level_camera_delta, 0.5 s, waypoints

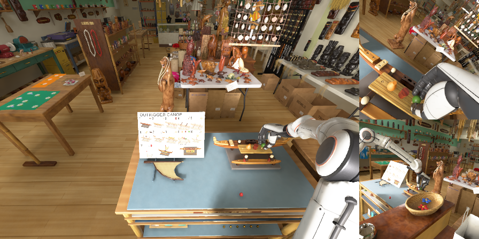R 508 660 589, 0 100 0, -1 0 100, 17, tips 21 46 177, 34 83 178, 9 84 178, -15 61 79, -31 59 72. Base. Camera 804, 0 62 78, 100 0 0

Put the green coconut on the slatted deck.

R501515501500500500485t501510497i499496498m500495498r500500500l501500500 B500500500
